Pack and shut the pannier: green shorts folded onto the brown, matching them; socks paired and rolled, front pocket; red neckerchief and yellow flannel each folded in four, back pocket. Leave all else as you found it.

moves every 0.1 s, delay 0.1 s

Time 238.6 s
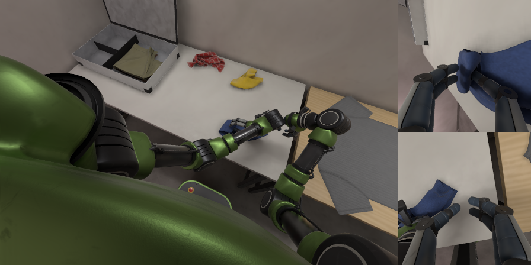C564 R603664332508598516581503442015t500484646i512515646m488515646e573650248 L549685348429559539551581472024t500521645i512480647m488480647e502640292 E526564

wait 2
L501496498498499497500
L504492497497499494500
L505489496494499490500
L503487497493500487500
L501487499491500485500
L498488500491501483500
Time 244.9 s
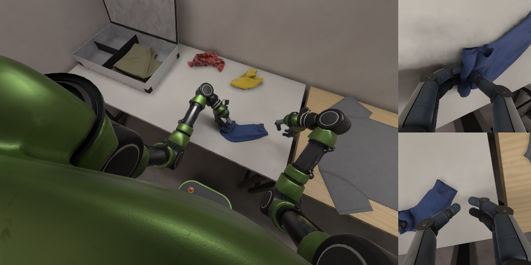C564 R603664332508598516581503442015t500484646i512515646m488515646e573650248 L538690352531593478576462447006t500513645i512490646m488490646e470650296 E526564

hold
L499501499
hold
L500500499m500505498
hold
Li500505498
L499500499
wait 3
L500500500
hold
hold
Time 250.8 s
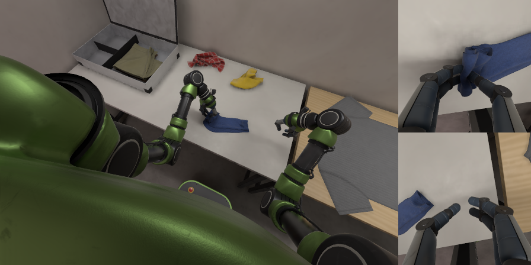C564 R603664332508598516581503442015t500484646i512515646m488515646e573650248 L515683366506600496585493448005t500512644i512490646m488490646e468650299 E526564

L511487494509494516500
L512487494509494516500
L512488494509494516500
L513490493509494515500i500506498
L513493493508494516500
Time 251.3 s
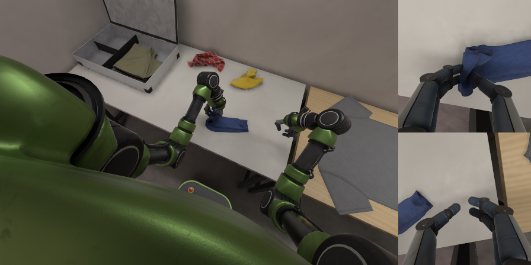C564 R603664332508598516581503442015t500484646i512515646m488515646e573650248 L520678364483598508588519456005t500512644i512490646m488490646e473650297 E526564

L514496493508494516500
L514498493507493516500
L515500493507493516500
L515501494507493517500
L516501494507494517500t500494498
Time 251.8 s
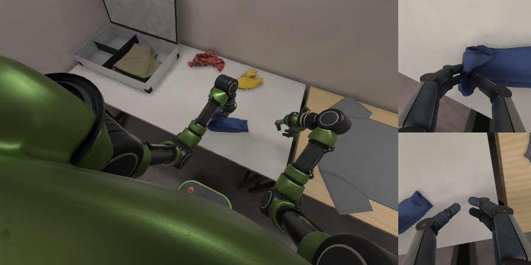C564 R603664332508598516581503442015t500484646i512515646m488515646e573650248 L524677362462591514585540466005t500512644i512490646m488489646e479648297 E526564

L516502494506494517500
L516502494506494516500
L516503494506493517500
L517504495506493517500i500506498
L518508495506494517500
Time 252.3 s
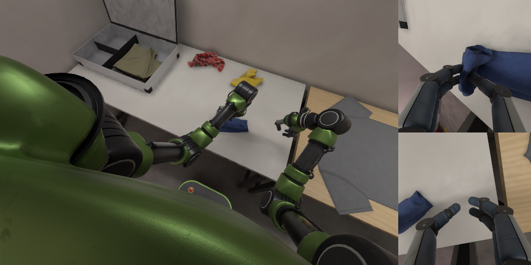C564 R603664332508598516581503442015t500484646i512515646m488515646e573650248 L531678360437576516573565480005t500511644i512489647m488489646e490644299 E526564

L518511495505494517500
L516514496504495516500
L515514496504495514500t500495499i500505498
L512512497503496511500m500505498
L509509498502497508500
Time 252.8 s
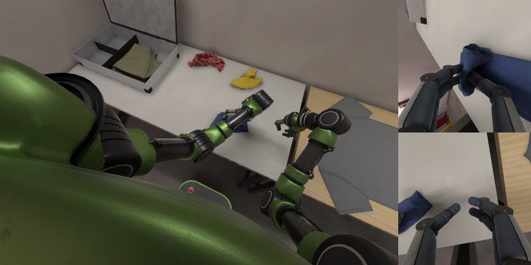C564 R603664332508598516581503442015t500484646i512515646m488515646e572650248 L538683358421559515558581489005t500511645i512489647m488489646e501637301 E526564

L504506499t500496498
L501503499t500497499m500504499
Lt500498499i500504499
hold
Li500503499m500503499
hold
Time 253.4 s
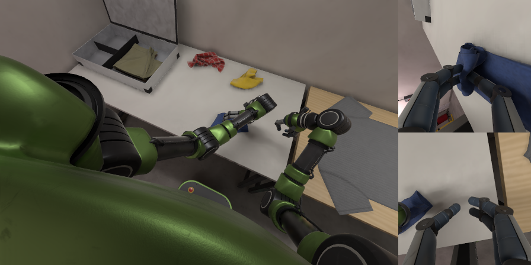C564 R603664332508598516581503442015t500484646i512515646m488515646e573650248 L539685358418556514555583490005t500512645i512490647m488489647e504635302 E526564

L500499499t500498500
L503500499i500502499
L506500499500499500500m500502499
L509501499500498500500
L511502498t500499499
L512502498501498499500
L511501498501498499500t500499500
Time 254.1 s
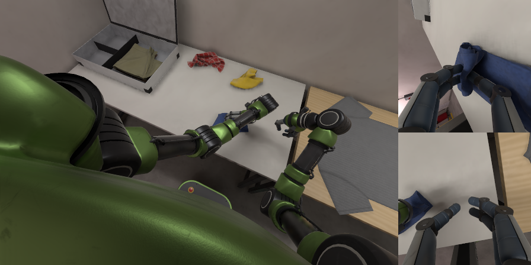C564 R603664332508598516581503442015t500484646i512515646m488515646e573650248 L542686358418556513555583491006t500513645i512489647m488489647e508632304 E526564

L508501498t500498500
L506500499t500496499i500503499m500503499
L502500499500499500500
Lt500498499
Li500502499m500502499
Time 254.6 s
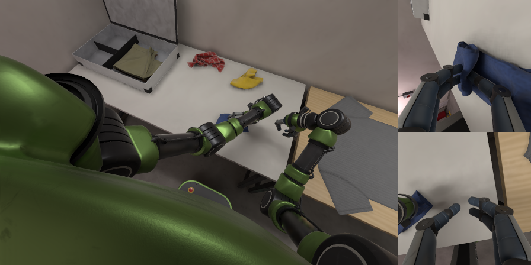C564 R603664332508598516581503442015t500484646i512515646m488515646e573650248 L546686358418556511555583493006t500512645i512490647m488489647e510630305 E526564

Lt500499500
Lm500502500
hold
Lt500501500i500499500m500499500
Lt500505500i500494500m500494500
Lt500507500i500491500m500491500
Lt500506500i500492500
hold
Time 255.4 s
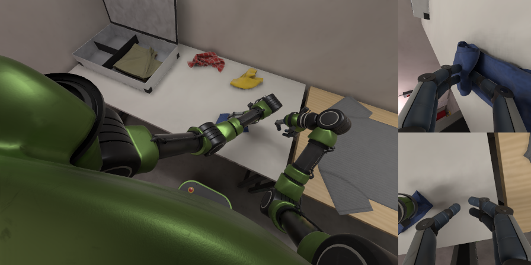C564 R603664332508598516581503442015t500484646i512515646m488515646e573650248 L546686358418556511555583493018t500519646i512483647m488483647e510630305 E526564

hold
hold
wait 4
L502496499499500497500
L505493499499500493500
L506489498498500488500
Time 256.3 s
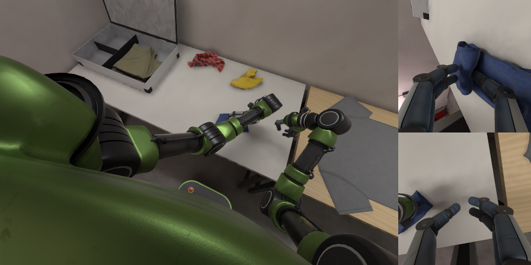C564 R603664332508598516581503442015t500484646i512515646m488515646e572650248 L546685357419558511558581492024t500521646i512480647m488480647e510630305 E526564

L505487498498501485500
L502486499497501482500
L500485500497502480500
L497486500496502479500
L495488500496502478500
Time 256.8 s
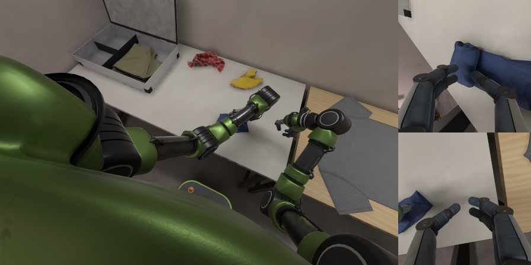C564 R603664332508598516581503442015t500484646i512515646m488515646e573650248 L548681357434575510574566489024t500521646i512480647m488480647e504635303 E526564

L494489500496502478500
L494491501496502479500
L492491502496503479500
L490492503495503479500
L486493503495504479500
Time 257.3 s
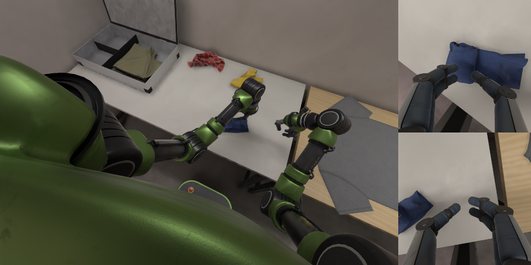C564 R603664332508598516581503442015t500484646i512515646m488515646e573650248 L547677358461592507590540483024t500521646i512480647m488480647e493642301 E526564

L482494504495504479500
L479495504495504479500
L478495505495504479500
L478496505495503481500
L479497504496503483500
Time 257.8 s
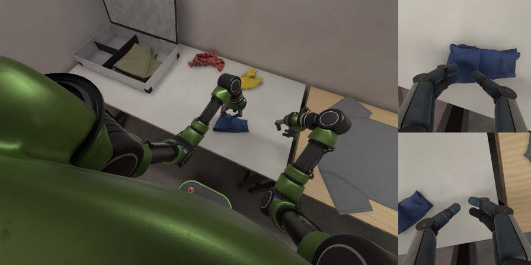C564 R603664332508598516581503442015t500484646i512515646m488515646e573650248 L541675359490599502597510476024t500521646i512480647m488480647e481647299 E526564

L482498504497502486500
L486499503498502490500
L491499502499501494500
hold
hold
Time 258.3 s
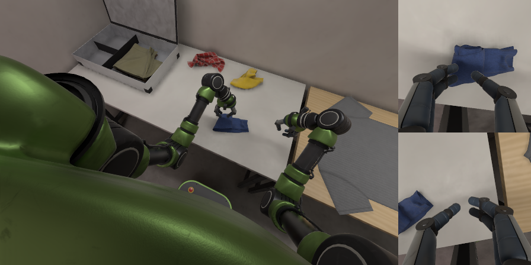C564 R603664332508598516581503442015t500484646i512515646m488515646e573650248 L535675361507600498596493473024t500521646i512480647m488480647e473650296 E526564

hold
L497501499499501498500t500503500i500497500m500497500
L494502499498503495500t500509500i500491500m500491500
L490505499497505492500
L487507499496506490500
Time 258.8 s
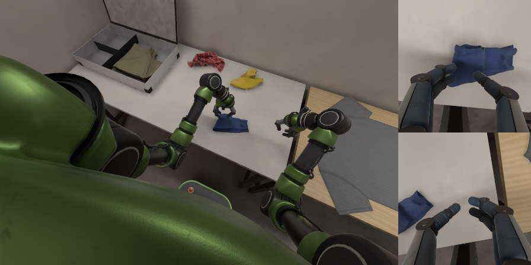C564 R603664332508598516581503442015t500484646i512515646m488515646e573650248 L534675361511599497595488471037t500528646i512473647m488474647e472650296 E526564

L487511499495507488500
L488515499494508486500
L491518499495507486500
L494520499495506488500
L496522499496503491500
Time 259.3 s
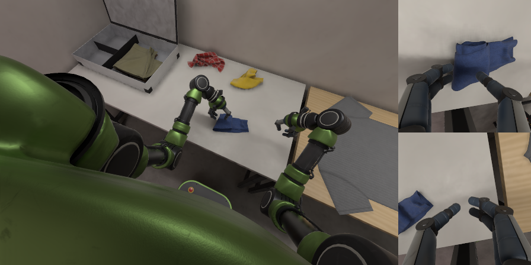C564 R603664332508598516581503442015t500484646i512515646m488515646e573650248 L530681361527596489589471464041t500530646i512471647m488471647e468651295 E526564

L497522499497502494500
L498520499499501496500
L499515499499500497500
L499509499
L500504499
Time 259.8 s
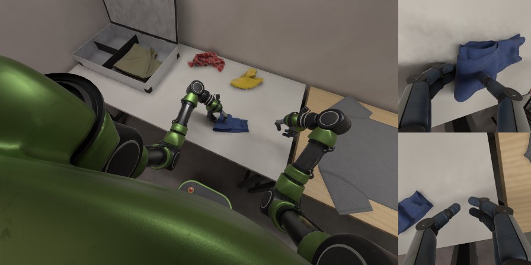C564 R603664332508598516581503442015t500484646i512515646m488515646e573650248 L530689360534593485585463463041t500530646i512471647m488471647e466651295 E526564

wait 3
Lm500499500
Lm500499499
hold
hold
L499500499
hold
hold
L500500499t500493500i500506500m500505501
Lt500487500i500512500m500511501
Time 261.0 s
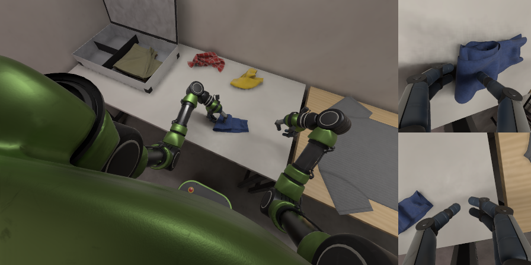C564 R603664332508598516581503442015t500484646i512515646m488515646e573650248 L529690360534593484585462463041t500530646i512472647m488471646e466651294 E526564

L500500499t500487500i500512500m500512500
Lt500488500i500512500m500513500
Lt500493500i500505500m500506500
Li500505500m500506500
L500500499t500495498i500504499m500503499
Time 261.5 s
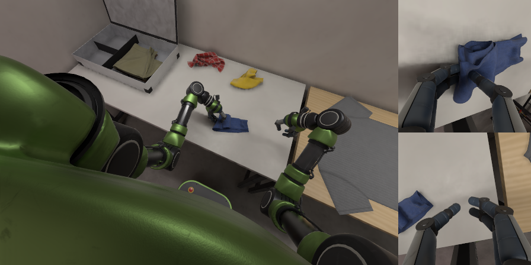C564 R603664332508598516581503442015t500484646i512515646m488515646e573650248 L530690360534593484585462463013t500515646i512485647m488485647e466651294 E526564

L500501499t500491497i500507498m500506498
Lt500489496i500507497m500507497
L499500499t500492497i500506498m500505498
Lt500494498i500505499
Lt500495498i500504499m500503499
Lt500496499i500503499m500502500
L500501499
Lt500497499i500502499m500502500
L500500499
Lt500497499m500501499
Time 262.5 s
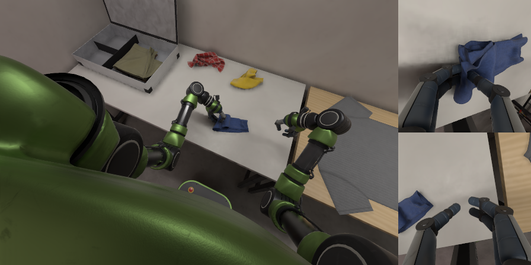C564 R603664332508598516581503442015t500484646i512515646m488515646e573650248 L530690360534593484585462463008t500512646i512487647m488487646e466651294 E526564

Lt500498499
L500501500
hold
L500500499t500496499i500503499m500502500
Lt500495498i500504499m500504499
hold
Lm500503499
Lt500496499
Li500503499
hold
Lt500497499m500501500
Li500502499
Lt500494498i500505499m500504499
Lt500490496i500507497m500507497
Lt500489495i500509497m500508497
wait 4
L494498502501500500500
L487495504
L478494508501500501500
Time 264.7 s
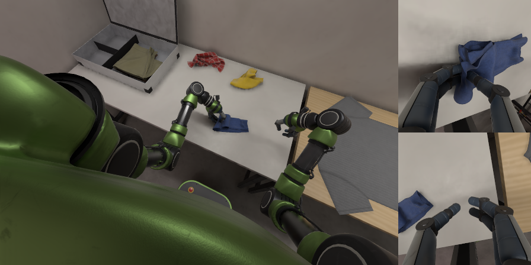C564 R603664332508598516581503442015t500484646i512515646m488515646e573650248 L529690360534593484585462463004t500510645i512489647m488489646e466651294 E526564

L472494510501499502500
L466495513502499503500
L463496514502498504500
L463497514502498504500
L466498512
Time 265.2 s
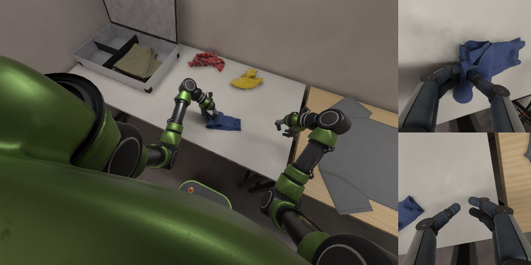C564 R603664332508598516581503442015t500484646i512515646m488515646e573650248 L517688365532594487587466464004t500510645i512489647m488489646e463651295 E526564

L472498510501499503500
L479499507
L487499504501499502500
hold
hold
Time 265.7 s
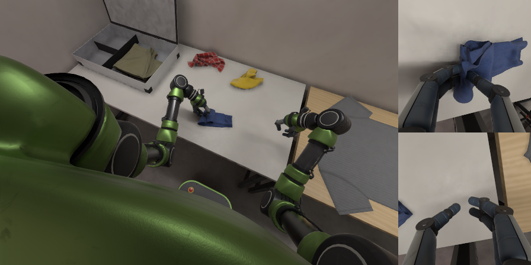C564 R603664332508598516581503442015t500484646i512515646m488515646e573650248 L507688369529595488588469464004t500510645i512489647m488489646e462651297 E526564

hold
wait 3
L501499499
hold
hold
hold
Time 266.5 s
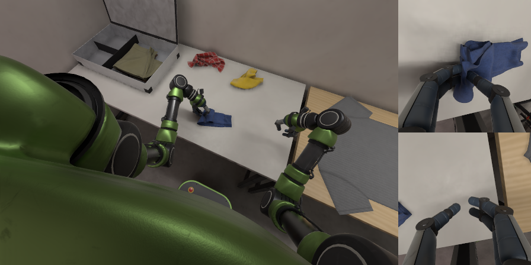C564 R603664332508598516581503442015t500484646i512515646m488515646e573650248 L507688369528595489589469465004t500510645i512489647m488489646e462651297 E526564

L501497498501500502500
L502493498502499505500
L504489497503498509500
L506486497505497513500
L508485496505496515500
L510484496506495517500
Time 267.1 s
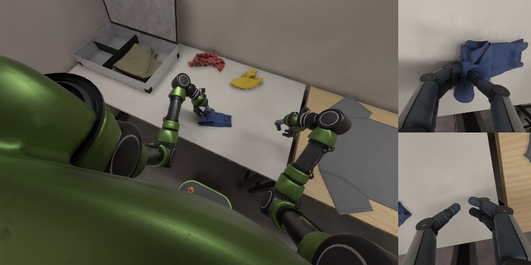C564 R603664332508598516581503442015t500484646i512515646m488515646e573650248 L508684368518598493592480466004t500510645i512489647m488489646e464651296 E526564

L511484496506495517500
L513485496506495518500
L514486496505495518500
L516487496505494518500
L517488496505494518500
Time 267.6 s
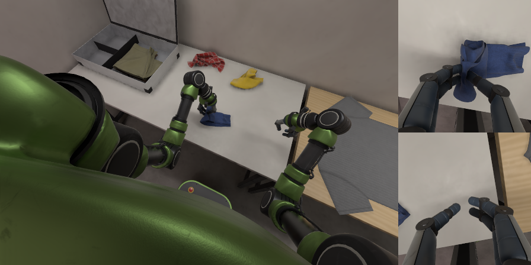C564 R603664332508598516581503442015t500484646i512515646m488515646e573650248 L512679367493600501596507472003t500509644i512489647m488489646e469650297 E526564

L518490495505494518500
L518493495505494518500
L519495496505495518500
L519498496504495518500t500492497
L520500497504494518500
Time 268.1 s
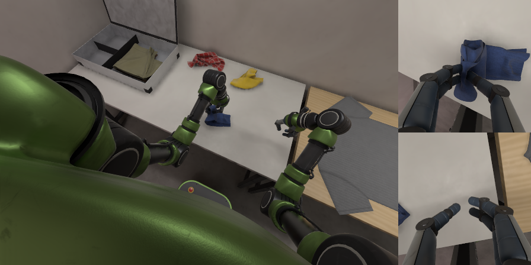C564 R603664332508598516581503442015t500484646i512515646m488515646e573650248 L519676366468594506593533481003t500509644i512489647m488489646e478648299 E526564

L520502497503494518500
L520502497503494518500
L521502496503494518500
L521503496503494518500
L521504496503494517500
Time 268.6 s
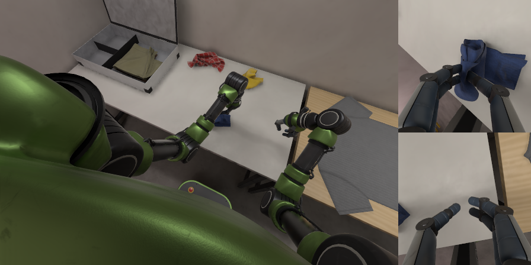C564 R603664332508598516581503442015t500484646i512515646m488515646e573650248 L527676365444582505582557490003t500509644i512489647m488488646e489643303 E526564

L522506497502495516500
L522509497502495516500
L522512497501496515500
L521514497501496514500
L518514497501497512500
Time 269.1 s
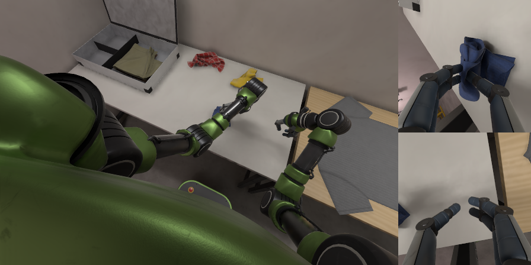C564 R603664332508598516581503442015t500484646i512515646m488515646e573650248 L536680364425567502567575497003t500508644i512489647m488488646e502634307 E526564

L514513498501497509500
L510510498501498506500
L506506499
hold
L500500499500500500500
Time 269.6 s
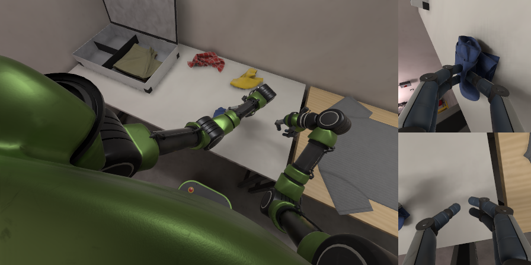C564 R603664332508598516581503442015t500484646i512515646m488515646e572650248 L541684364418558500558582500003t500508644i512489647m488488646e508628310 E526564

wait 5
L498499500
hold
hold
L499500499
L501501499
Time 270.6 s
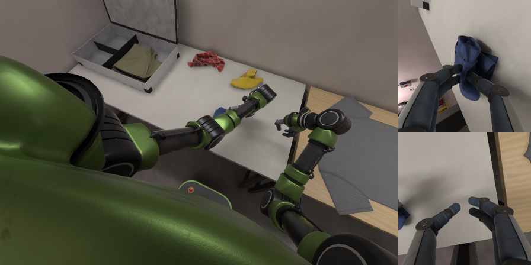C564 R603664332508598516581503442015t500484646i512515646m488515646e573650248 L541684364418558500558582500003t500508644i512489647m488488646e509628310 E526564

L502501499
L503501499
L502501499500500501500
L502502499
hold
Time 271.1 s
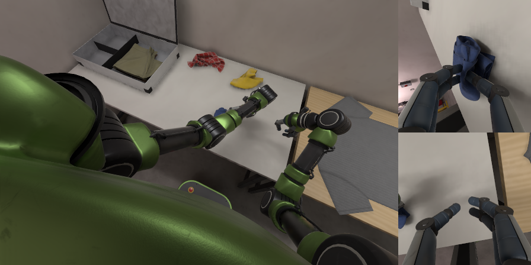C564 R603664332508598516581503442015t500484646i512515646m488515646e573650248 L542685364418557500557582500003t500508644i512489647m488488646e510627311 E526564

hold
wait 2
Lt500494497i500506497m500506497
Lt500502500i500500499m500500499
Lt500510501i500494500m500494500
Lt500512501i500492500m500492500
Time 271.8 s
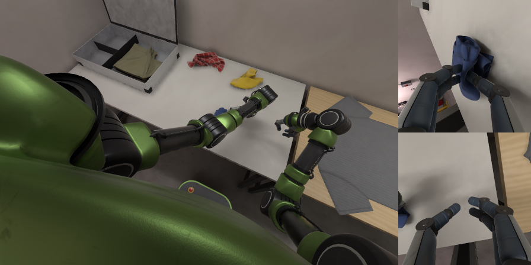C564 R603664332508598516581503442015t500484646i512515646m488515646e573650248 L543685364418557500557582500008t500512645i512487646m488487646e511626311 E526564

Lt500511501i500492500m500493501
Lt500505500i500496500m500496500
Lt500501500
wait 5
L502496500500499497500
L504493499500499493500
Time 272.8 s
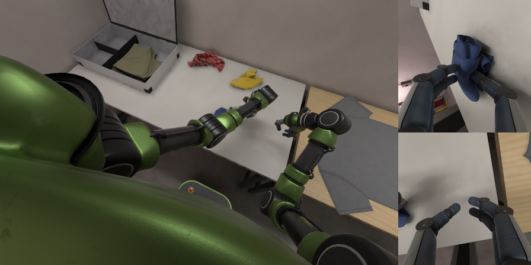C564 R603664332508598516581503442015t500484646i512515646m488515646e573650248 L543685364418557500557582500024t500521645i512480647m488480646e511626311 E526564

L506489499500499489500
L505487499500500486500
L503486500500501483500
L501486501500501481500
L498486501500502480500
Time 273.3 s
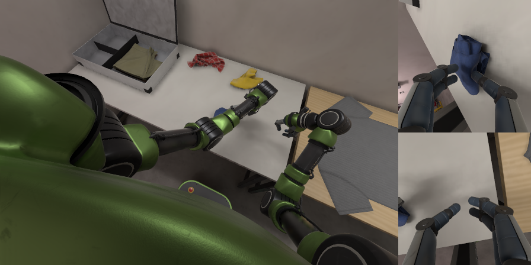C564 R603664332508598516581503442015t500484646i512515646m488515646e572650248 L545681364429570500570571500024t500521645i512480647m488480646e504632309 E526564

L497487501500502480500
L496488501500502480500
L496489501500502480500
L495489501499502480500
L494489501499502480500
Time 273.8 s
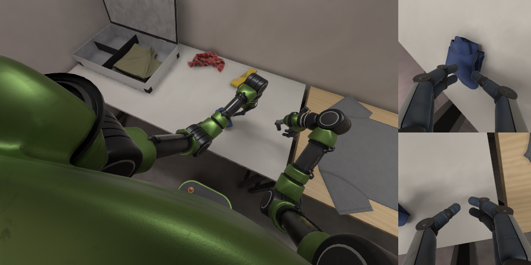C564 R603664332508598516581503442015t500484646i512515646m488515646e573650248 L545677365452588502588548498024t500521645i512480647m488480646e494639305 E526564

L491490502498502480500
L488491502498503481500
L485491503498503481500
L483492504499503481500
L483493504499503481500
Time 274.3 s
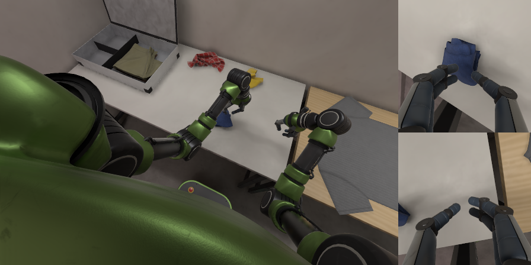C564 R603664332508598516581503442015t500484646i512515646m488515646e573650248 L543674365476597501597524494024t500521645i512480647m488480646e486644304 E526564

L483494504499502483500
L486495503499502487500
L489496502499501490500
hold
hold
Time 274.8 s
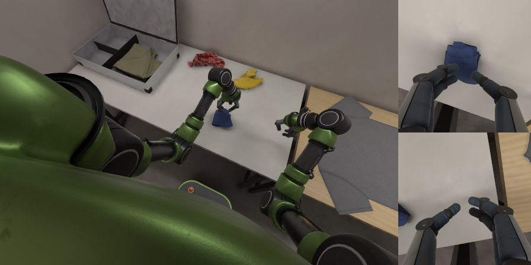C564 R603664332508598516581503442015t500484646i512515646m488515646e573650248 L537671367498600500600502491024t500521645i512480647m488480646e478647301 E526564

hold
hold
L499501499t500509500i500491500m500491500
L498502499t500517500i500483500m500483500
L497505499t500523500i500476500m500476500
L497506499500501500500t500526500i500473500m500474500
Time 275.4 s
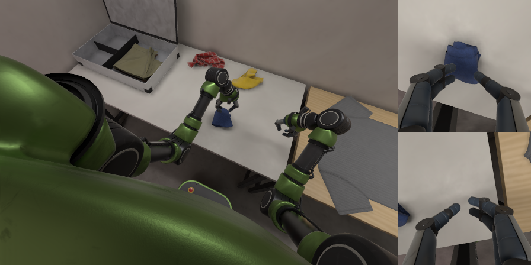C564 R603664332508598516581503442015t500484646i512515646m488515646e573650248 L537672367500600500600500491040t500529646i512473647m488472647e476648300 E526564

L497508499t500527500i500473500m500473500
L497508499i500481500m500481500
L497509499i500489499
L497509499i500496499
L497509499
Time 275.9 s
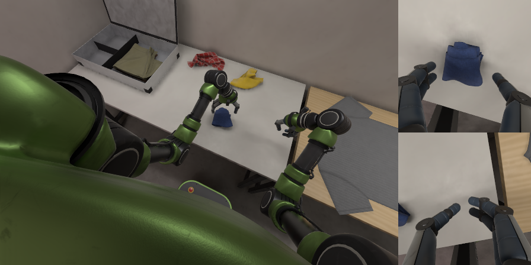C564 R603664332508598516581503442015t500484646i512515646m488515646e573650248 L535675367500600500600500490108t500563646i512438647m488438647e475648299 E526564

L497509499
L498509499
L498509499
L498509499
L498509499
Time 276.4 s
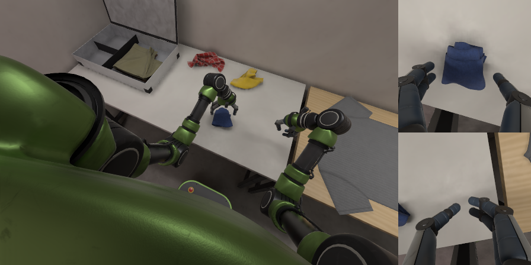C564 R603664332508598516581503442015t500484646i512515646m488515646e573650248 L535679367500600500600500490109t500563646i512437647m488438647e474649298 E526564

L498508499
L499507498
L499506499
L499504499
L499502499
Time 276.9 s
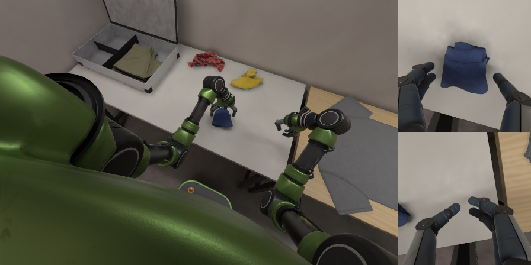C564 R603664332508598516581503442015t500484646i512515646m488515646e573650248 L534682367500600500600500490109t500563646i512437647m488438647e474649297 E526564

hold
hold
hold
L500502499
L500504499
L500508499
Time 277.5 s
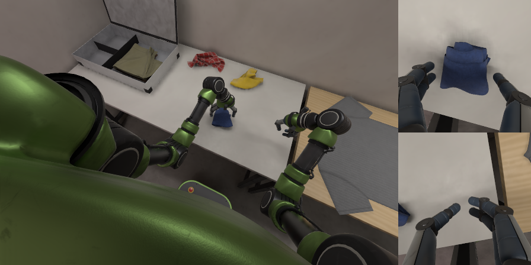C564 R603664332508598516581503442015t500484646i512515646m488515646e573650248 L534683367500600500600500490109t500563646i512437647m488438647e474650297 E526564

L500510500
L500512499501500500500
L500512500
L500510499
L499507499
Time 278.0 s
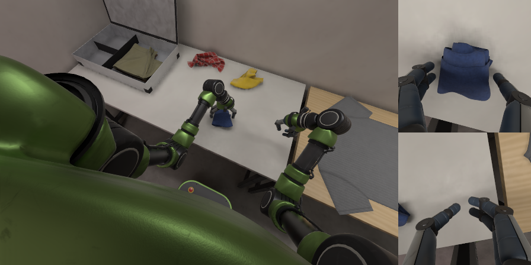C564 R603664332508598516581503442015t500484646i512515646m488515646e573650248 L535688367500600500600500490109t500563646i512437647m488438647e473650296 E526564

L499504499
hold
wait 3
L500500499
hold
L500501499
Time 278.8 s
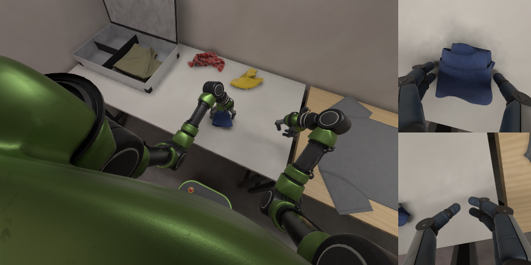C564 R603664332508598516581503442015t500484646i512515646m488515646e573650248 L535689367500600501600500490109t500563646i512437647m488438647e473650295 E526564

L499501500
L499502500
hold
hold
hold
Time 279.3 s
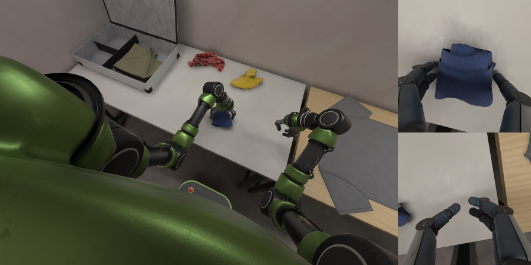C564 R603664332508598516581503442015t500484646i512515646m488515646e573650248 L534690367500600501600500490109t500563646i512437647m488438647e473650295 E526564

Lt500497500i500504500m500503500
Lt500489500i500512500m500511500
Lt500489500i500512500
Lt500489500i500512500m500511500
Lt500489500i500512500m500511500
Lt500489500i500512500m500511500
L500500499t500489500i500512500m500511500
